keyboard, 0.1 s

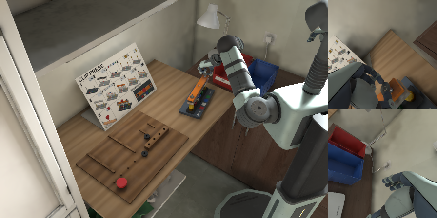R 761 774 1285, 0 100 0, -30 0 96, 81, tips 13 -10 103, 18 89 104, 3 90 105, -11 90 102. L 222 963 1296, 0 100 0, 90 0 -44, 11, tips 14 -23 91, 15 -54 92, 5 -38 54, -8 -35 49. Base. Camera 1091, 0 69 73, 100 0 0

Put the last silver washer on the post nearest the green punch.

L> f2 x11
